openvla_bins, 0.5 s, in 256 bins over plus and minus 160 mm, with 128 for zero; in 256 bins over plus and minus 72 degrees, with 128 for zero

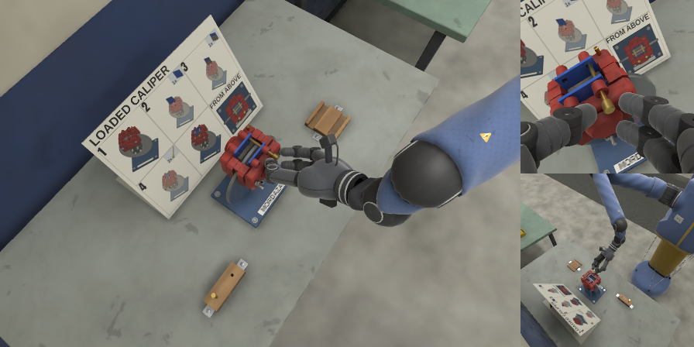R 43 -24 766, -58 -26 77, 81 -25 53, 20, tips 0 -22 176, 15 21 178, -15 20 178. Base. Camera 926, -1 -38 -92

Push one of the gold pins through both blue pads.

131 149 123 128 128 128 34 128 128 128 128 128 128 128 128 128 128 128 128
